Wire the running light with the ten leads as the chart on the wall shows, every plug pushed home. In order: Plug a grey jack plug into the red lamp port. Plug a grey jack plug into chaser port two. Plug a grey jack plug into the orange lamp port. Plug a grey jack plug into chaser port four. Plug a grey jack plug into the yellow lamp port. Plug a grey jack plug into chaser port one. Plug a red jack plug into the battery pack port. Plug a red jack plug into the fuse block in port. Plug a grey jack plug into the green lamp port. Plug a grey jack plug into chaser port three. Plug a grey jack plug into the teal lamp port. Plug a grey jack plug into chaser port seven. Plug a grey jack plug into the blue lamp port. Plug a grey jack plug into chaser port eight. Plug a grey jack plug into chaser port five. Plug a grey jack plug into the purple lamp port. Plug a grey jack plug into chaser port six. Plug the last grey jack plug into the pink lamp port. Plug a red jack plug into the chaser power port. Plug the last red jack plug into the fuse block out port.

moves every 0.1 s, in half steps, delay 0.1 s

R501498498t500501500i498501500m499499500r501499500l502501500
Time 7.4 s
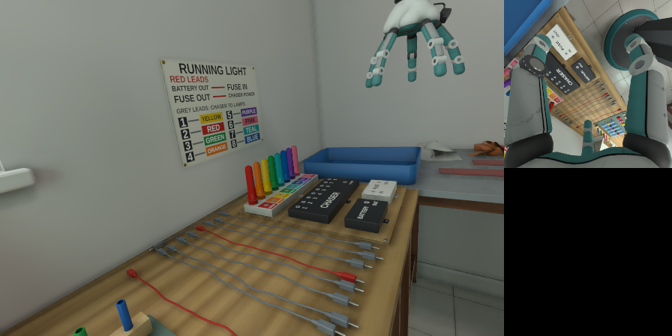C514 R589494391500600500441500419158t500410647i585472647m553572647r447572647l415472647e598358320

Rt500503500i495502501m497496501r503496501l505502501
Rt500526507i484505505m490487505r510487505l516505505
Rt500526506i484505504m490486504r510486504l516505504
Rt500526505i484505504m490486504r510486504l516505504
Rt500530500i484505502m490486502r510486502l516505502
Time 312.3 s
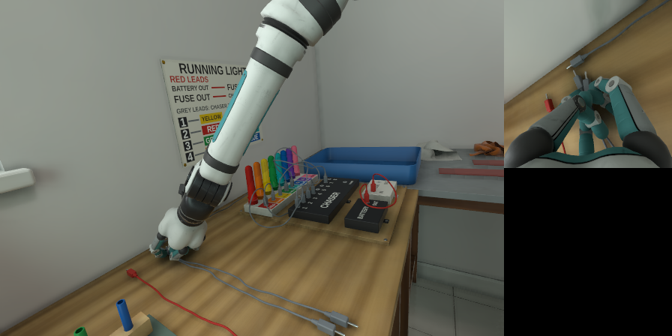C514 R439576378443573538561568459023t500531593i513498644m510494622r507484610l484496646e542455336

Ri488499494
hold
hold
hold
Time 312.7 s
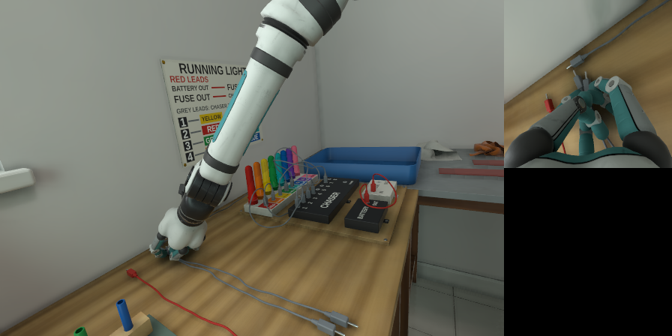C514 R439576378443573538561568459023t500531593i513498644m510494622r507485611l484496646e542455336

hold
hold
hold
hold
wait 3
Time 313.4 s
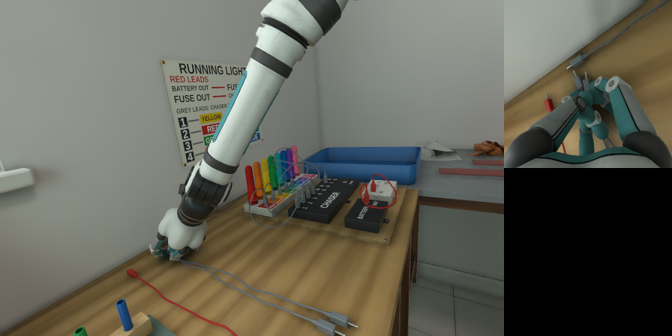C514 R439576378443573538561568459023t500530593i513498644m510494622r507485611l484496646e542455336

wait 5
Ri489499494
hold
hold
hold
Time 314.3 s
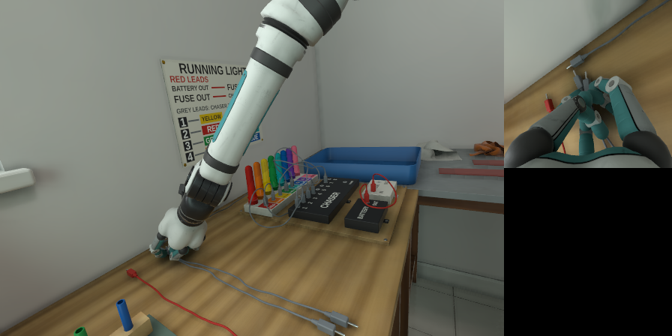C514 R439576378443573538561568459023t500530592i513498644m510494622r507485611l484496646e542455336

Rl516504491
hold
hold
hold
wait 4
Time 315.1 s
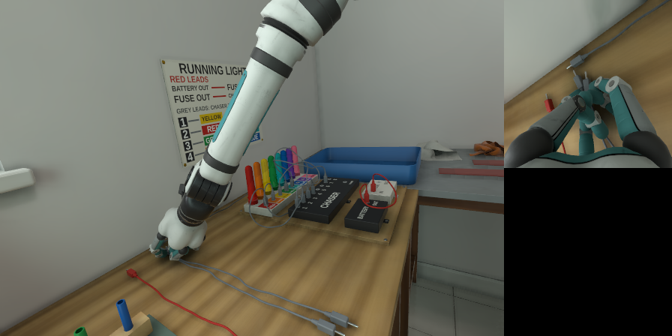C514 R439576378443573538561568459023t500530593i513498644m510494622r507484611l484496646e542455336

hold
hold
Ri489499495
hold
hold
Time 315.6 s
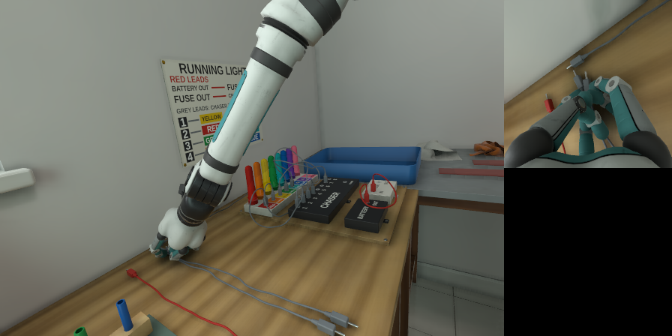C514 R439576378443573538561568459023t500531593i514498644m510494622r507484611l484496646e542455336

Rl515504490
hold
hold
hold
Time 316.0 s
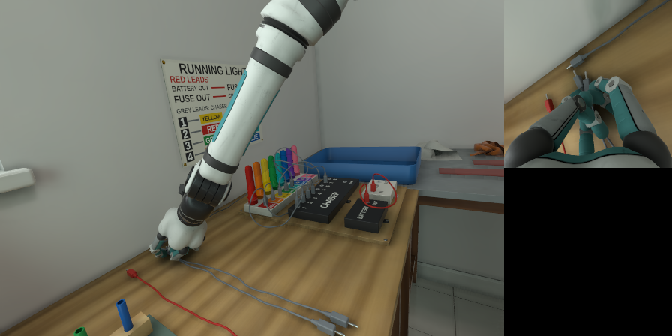C514 R439576378443573538561568459023t500530593i514498644m510494622r507484611l484496646e542455336

hold
R505486503
R511470506500502500500
R527446517497512501500l510502494
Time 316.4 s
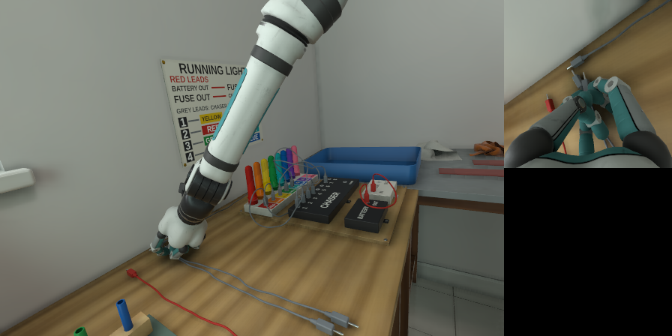C514 R440574379443573538561568459023t500531593i512496644m510494622r507484611l490499642e543453336

R545430527495524502500i489502494l507499497
R561428534492540502500i489503493l506498498
R573436533489552503500l506497498
R581446531486558501500i489504493
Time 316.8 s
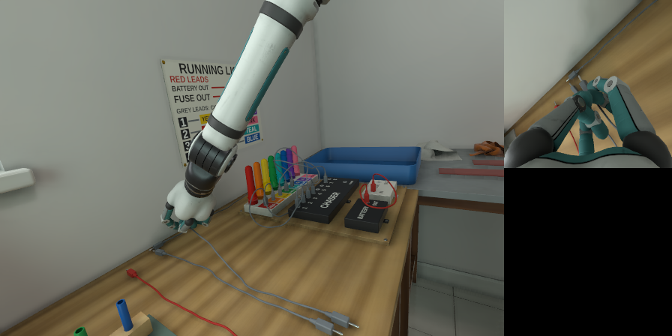C514 R452560385453574547546566441023t500530593i512496644m510494622r507484611l489499642e550440335

R587450529482560499500l507497497
R589456528479562497500i489504493
R589460528478560499500
R589464528475558500500
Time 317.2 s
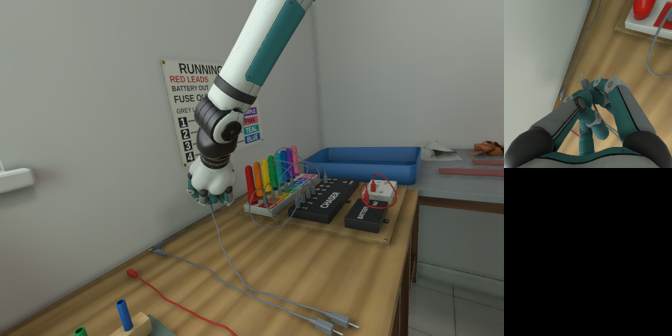C514 R470550391475582552514556418023t500531593i512497644m510494622r507485611l489497643e557430335

R592466532472558501500
R593470535470558504500
R594474537469556506500
R592476541467556510500
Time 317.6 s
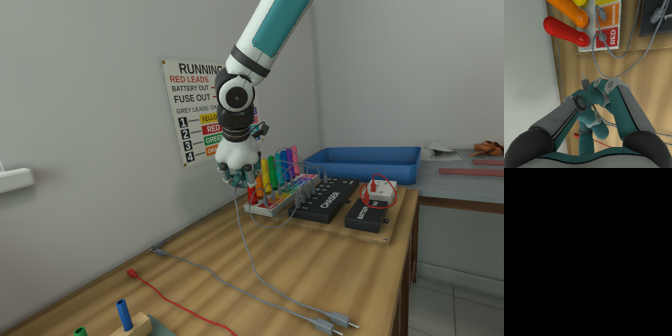C514 R488545397490590542481540410023t500531593i512498644m510494622r507484611l489497643e564424337

R591478543467556514500
R590482549467554519500
R589488553470552522500
R584492559470552525500
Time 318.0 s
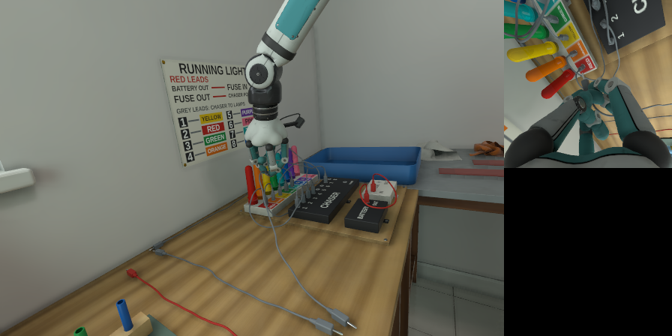C514 R509541408491597521438511422023t500531592i512498644m510494622r507485611l489497643e578417346

R579496564473552529500
R573502571478552531500
R568508576482552533500
R558514582484552534500
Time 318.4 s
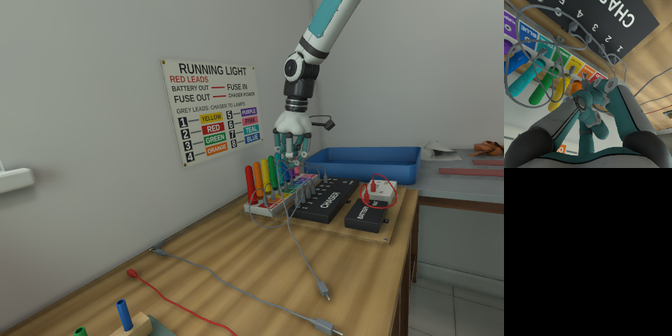C514 R522541420477597511416486447023t500531593i512498644m510494622r507484611l489497643e586416352

R549520586489550533500
R537528591493546530500
R530536591495544529500
R519544590498538524500
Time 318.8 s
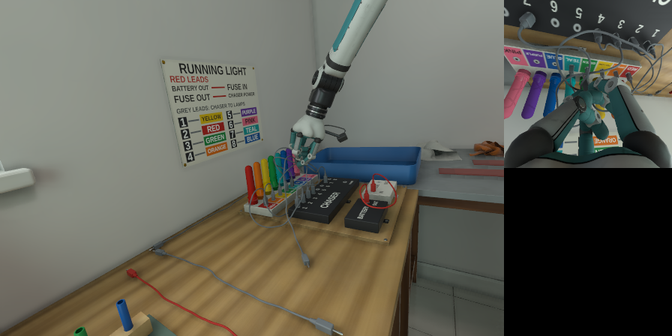C514 R531547439459590515409462481023t500530592i512498644m510494622r507485611l489497643e593420363

R511548581501532519500
R505546562501518510500
R502540542
R501524523502502501500
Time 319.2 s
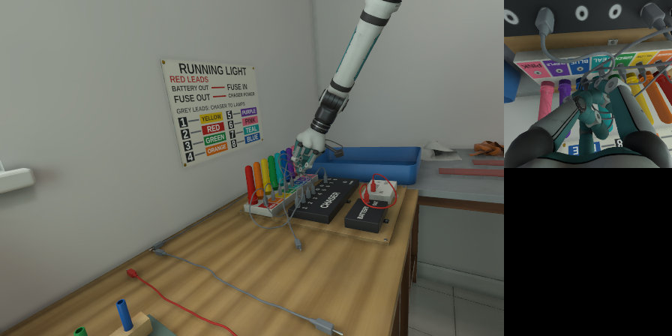C514 R533557455453585522412452498023t500531593i512499644m510494622r507484611l489496643e593430374

R501510510
R501502503502500501500
Ri489497495l506503496
Rl507504496
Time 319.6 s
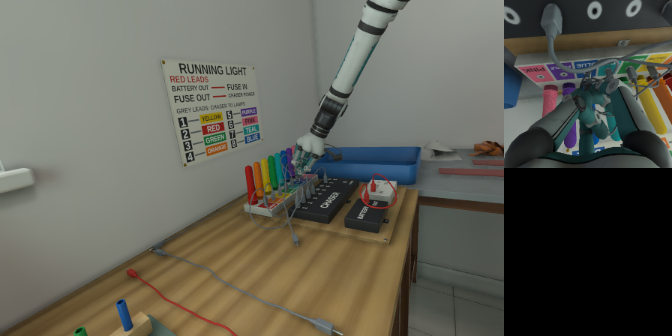C514 R533560458452585523413451499023t500531593i512502643m510494622r507484611l489493644e593434377

Ri491496496
hold
Ri492496496l508504495
hold
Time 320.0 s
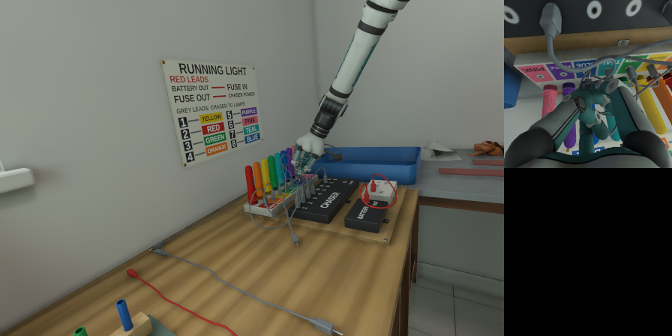C514 R533560458452585523413451499023t500531593i512502643m510494622r507484611l488494644e592434377

hold
hold
hold
R499498497
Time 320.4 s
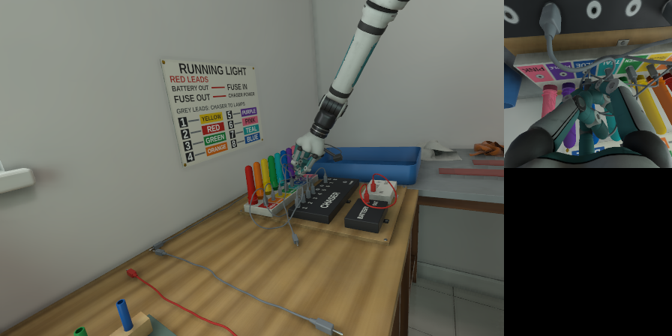C514 R533560457452585523413451499023t500531593i512502643m510494622r507484610l488494644e592434377

hold
hold
hold
hold
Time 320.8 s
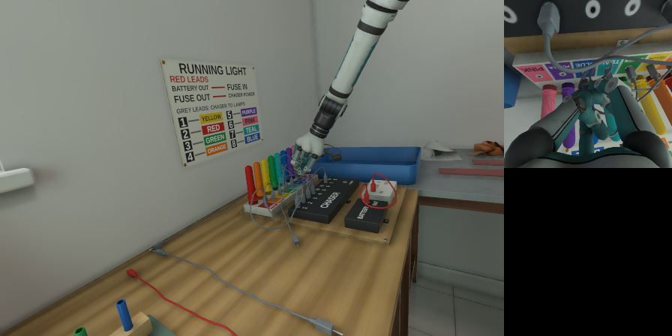C514 R533560457452585523413451499023t500531592i511499643m510494622r507485611l488496643e592434377

hold
hold
hold
R501498498500502500500
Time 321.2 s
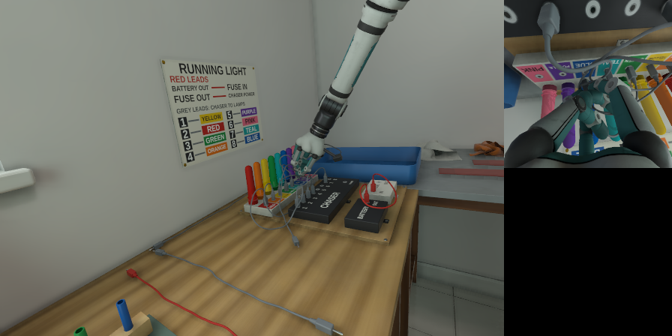C514 R533560457452585523413451499023t500531593i511498643m510494622r507484611l488496643e592434377

R501498498499512502500
R498498499495522504500
R496498498494526503500
R498498499494528503500
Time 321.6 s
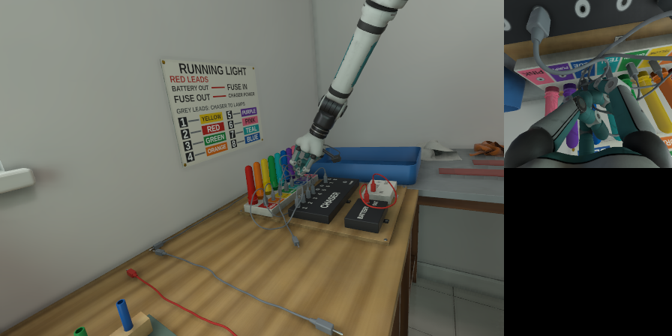C514 R532560458454585526414450509023t500530592i511498643m510494622r507485611l488497643e592434377

R498498499494528503500
R498500499495526504500
R496502500496516503500
R495504502
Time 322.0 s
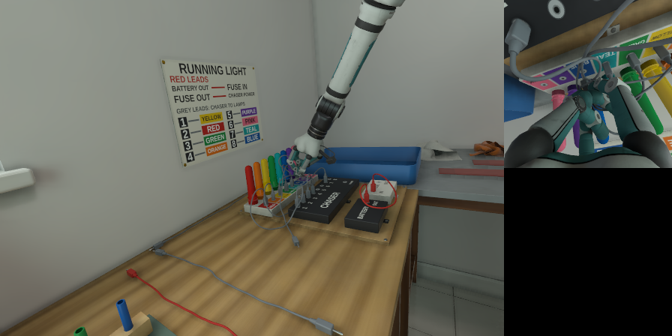C514 R532560458457585531419449528023t500531593i511498643m510494622r507484611l488497643e590433375

R496504503
R496504503
R496502503
R496502503502500501500
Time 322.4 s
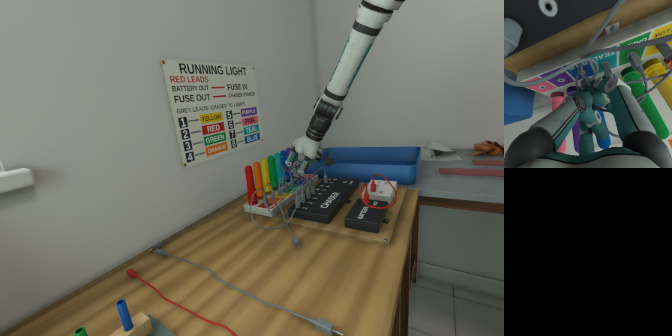C514 R531561459457585531419449529023t500530592i511498643m510494622r507485611l488497643e590434376

R501502498503500504500
R506502494503500506500
R512502491506500510500
R515504490506500510500
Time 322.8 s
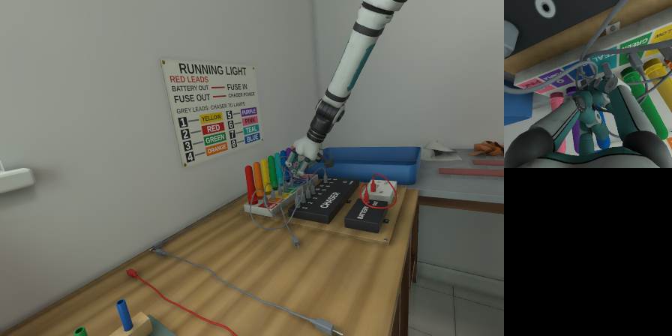C514 R531562458454582533421445527023t500531593i511499643m510494622r507484611l488498643e590434376

R514504492507500508500
R510502494506500506500
hold
hold
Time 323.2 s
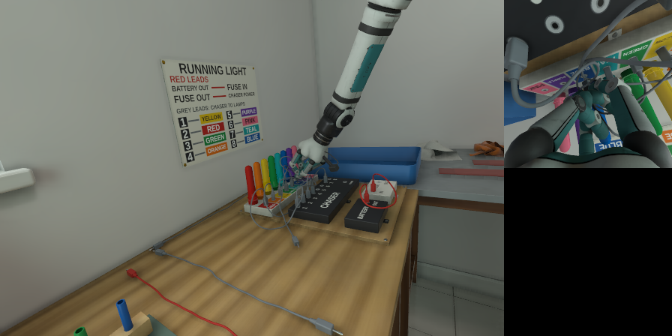C514 R533562457450579536424440525023t500531593i511499643m510494622r507484611l488498643e591433376

hold
Ri486502491l513503491
Ri486501491
hold
Rl513501492
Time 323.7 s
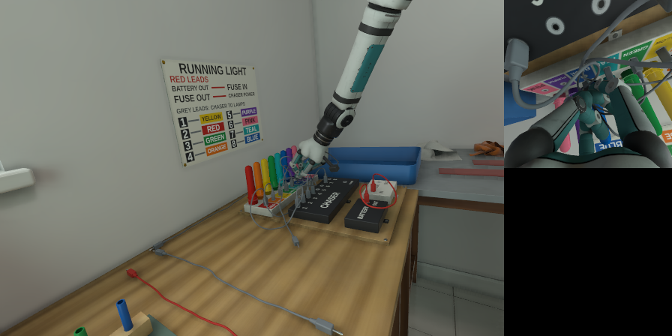C514 R533562457450579536424440525023t500531593i511500642m510494622r507484611l489499642e592433376

hold
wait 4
R501502498
R503506499
R503510499
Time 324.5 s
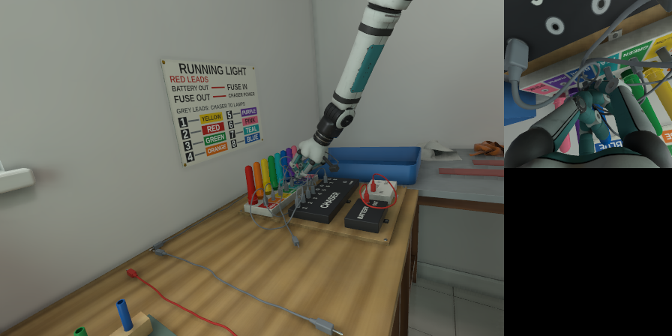C514 R533562457450579536424440525023t500531593i511501642m510494622r507485611l489499642e591434376

R503510499
R501510498
R501510498
hold
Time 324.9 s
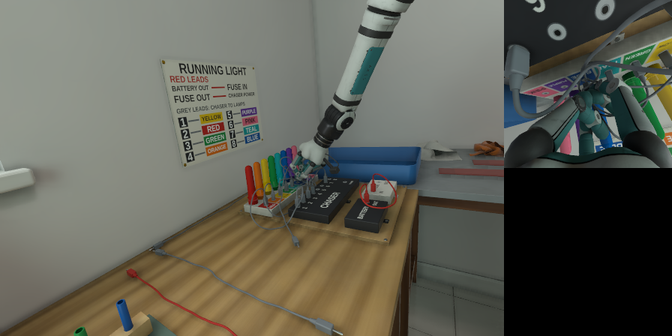C514 R533564457450579536424440525023t500531593i511502642m510494622r507484610l489501642e591435377

hold
hold
Ri506497500l494498500
Rl494497500
